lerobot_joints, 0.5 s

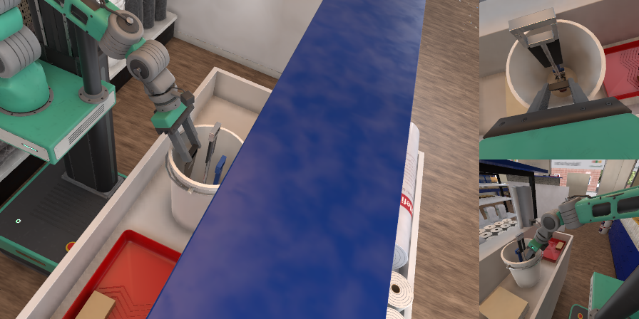R joints -89 -3 20 101 0 32 0, 69 547 247, 1 50 -87, 100 -2 0, 43. Torso joints 520. Camera 688 773 1019, -65 -10 -76, -36 91 19
{"j1.pos": -89.1, "j2.pos": -3.0, "j3.pos": 19.7, "j4.pos": 101.1, "j5.pos": 0.0, "j6.pos": 32.3, "j7.pos": 0.1, "grip.pos": 40, "t1.pos": 520.1}

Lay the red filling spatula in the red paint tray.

{"j1.pos": -89.0, "j2.pos": -4.5, "j3.pos": 13.9, "j4.pos": 94.8, "j5.pos": 0.0, "j6.pos": 46.1, "j7.pos": 0.1, "grip.pos": 31, "t1.pos": 520.2}
